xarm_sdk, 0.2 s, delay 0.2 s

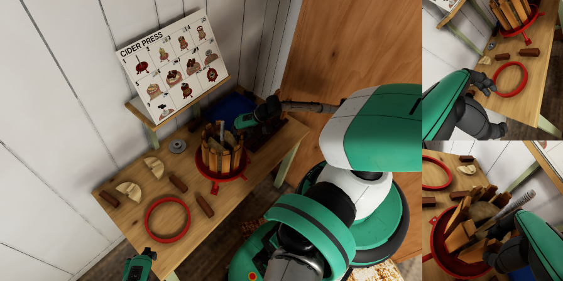R 441 -96 270, -1 1 -100, 81 58 0, 13, tips 15 31 124, 23 58 126, 7 59 125, -10 43 55, -22 41 51. L 302 500 261, 9 -8 -99, -68 72 -12, 58, tips 15 -10 124, 24 -83 125, 6 -83 125, -10 -40 66, -21 -39 60. Base. Camera 38 474 1168, 43 -42 -80, -71 -71 -1
right.set_servo_cartesian([440.6, -96.4, 269.9, 179.9, -0.9, 125.5])
right.set_gripper_position(114)
right.move_thumb(14.9, 30.8, 124.1)
right.move_index(23.2, 58.3, 125.6)
right.move_middle(6.7, 58.9, 124.9)
right.move_ring(-10.0, 43.2, 55.5)
right.move_little(-21.9, 41.5, 50.6)
left.set_servo_cartesian([301.6, 499.5, 260.7, -173.4, 0.5, -136.5])
left.set_gripper_position(510)
left.move_thumb(14.8, -10.5, 124.3)
left.move_index(24.0, -83.4, 125.5)
left.move_middle(6.1, -82.8, 125.0)
left.move_ring(-9.9, -40.2, 65.9)
left.move_little(-21.1, -39.4, 59.5)
base.move(0.0, 0.0, 0.0)

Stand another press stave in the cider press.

right.set_servo_cartesian([440.7, -96.5, 264.7, 179.8, -1.4, 124.8])
right.set_gripper_position(0)
right.move_thumb(17.1, 48.1, 118.5)
right.move_index(21.5, 48.3, 121.8)
right.move_middle(6.0, 51.4, 121.3)
right.move_ring(-10.1, 43.5, 55.2)
right.move_little(-21.2, 40.6, 51.2)
left.set_gripper_position(512)
left.move_thumb(14.7, -10.6, 124.3)
left.move_index(24.0, -83.3, 125.5)
left.move_middle(6.1, -82.6, 125.0)
left.move_ring(-10.0, -39.9, 65.5)
left.move_little(-21.2, -39.3, 59.3)
base.move(0.0, 0.1, 0.0)
